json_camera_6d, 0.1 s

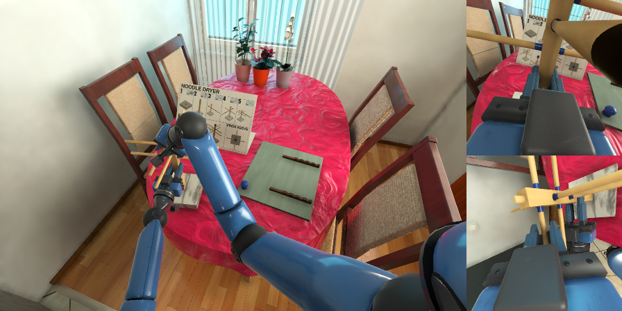R -224 -21 694, -56 21 80, 76 52 39, 24. L -219 42 832, 12 -71 69, 99 8 -9, 23. Base. Head -14 45. Camera 782, 0 -71 -70
{"right": {"position": [-0.224, -0.021, 0.694], "rotation": [0.340, -0.825, 0.451, 0.759, 0.524, 0.386], "gripper": 0.024}, "left": {"position": [-0.219, 0.042, 0.832], "rotation": [-0.003, -0.699, -0.715, 0.993, 0.083, -0.085], "gripper": 0.023}, "base": [0.000, 0.000, 0.000], "head": [-0.250, 0.780]}

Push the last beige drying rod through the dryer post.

{"right": {"position": [-0.224, -0.021, 0.694], "rotation": [0.340, -0.825, 0.451, 0.759, 0.524, 0.387], "gripper": 0.027}, "left": {"position": [-0.219, 0.042, 0.832], "rotation": [-0.002, -0.700, -0.715, 0.993, 0.084, -0.085], "gripper": 0.000}, "base": [0.000, 0.000, 0.000], "head": [-0.249, 0.780]}
